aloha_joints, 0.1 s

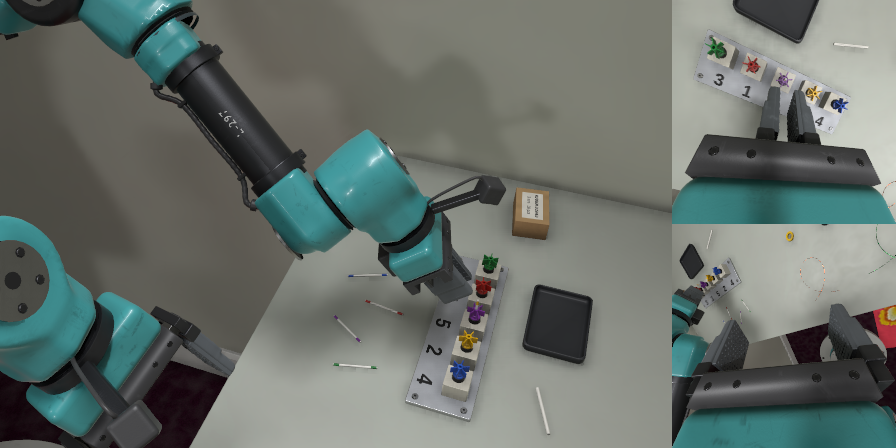R joints 5 13 131 -83 13 -70, 569 -319 230, 52 3 -85, -56 -74 -37, 94. L joints -22 65 74 -67 26 66, 848 -62 92, 57 -7 -82, -13 -99 0, 13. Camera 686 -649 735, 3 73 -68, 100 -4 0
[-0.377, 1.142, 1.287, -1.167, 0.462, 1.151, 0.14, 0.081, 0.229, 2.291, -1.448, 0.228, -1.219, 1.00]

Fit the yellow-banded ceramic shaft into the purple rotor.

[-0.402, 1.050, 1.388, -1.172, 0.475, 1.179, 0.36, 0.080, 0.229, 2.291, -1.448, 0.228, -1.219, 1.00]
